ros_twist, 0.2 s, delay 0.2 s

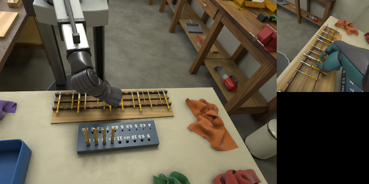R 521 196 850, -30 -10 -95, 4 99 -11, 0, tips 22 34 122, 22 62 123, 6 29 74, -9 26 81, -17 28 71. Base. Camera 988 141 1468, -61 24 -75, 19 97 15

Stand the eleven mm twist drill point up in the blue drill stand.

twist: {linear: {x: 0.001, y: 0.000, z: -0.041}, angular: {x: -0.02, y: -0.01, z: 0.00}}
gripper: {position: 0.001}
thumb: {thumb_x: 0.000, thumb_y: 0.000, thumb_z: 0.000}
index: {index_x: 0.000, index_y: 0.000, index_z: 0.000}
middle: {middle_x: 0.000, middle_y: 0.000, middle_z: 0.000}
ring: {ring_x: 0.000, ring_y: 0.000, ring_z: 0.000}
little: {little_x: 0.000, little_y: 0.000, little_z: 0.000}
cmd_vel: {linear: {x: 0.000, y: 0.000}, angular: {z: 0.00}}
